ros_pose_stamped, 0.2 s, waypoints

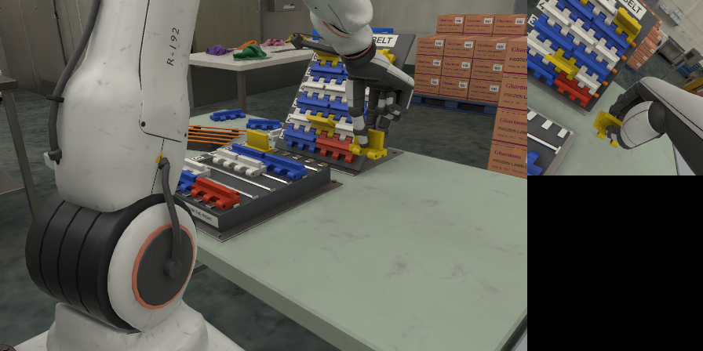R 703 158 117, 2 0 -100, 100 0 2, 6, tips 22 52 176, 33 79 178, 9 79 177, -14 60 79, -31 59 73. Base. Camera -85 -353 402, 64 68 -37, 72 -69 -3
pose: {position: {x: 0.7031, y: 0.1579, z: 0.1166}, orientation: {x: 0.706, y: 0.708, z: 0.008, w: 0.005}}
gripper: {position: 0.0060}
thumb: {thumb_x: 0.0217, thumb_y: 0.0518, thumb_z: 0.1759}
index: {index_x: 0.0333, index_y: 0.0792, index_z: 0.1781}
middle: {middle_x: 0.0089, middle_y: 0.0789, middle_z: 0.1775}
ring: {ring_x: -0.0140, ring_y: 0.0601, ring_z: 0.0795}
little: {little_x: -0.0309, little_y: 0.0594, little_z: 0.0726}
base: {forward: 0.0000, left: 0.0000, turn_left: 0.000}

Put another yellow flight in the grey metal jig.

pose: {position: {x: 0.6606, y: 0.1878, z: 0.1215}, orientation: {x: 0.706, y: 0.709, z: 0.005, w: 0.002}}
gripper: {position: 0.0000}
thumb: {thumb_x: 0.0236, thumb_y: 0.0694, thumb_z: 0.1698}
index: {index_x: 0.0317, index_y: 0.0698, index_z: 0.1749}
middle: {middle_x: 0.0079, middle_y: 0.0718, middle_z: 0.1737}
ring: {ring_x: -0.0142, ring_y: 0.0606, ring_z: 0.0791}
little: {little_x: -0.0303, little_y: 0.0593, little_z: 0.0725}
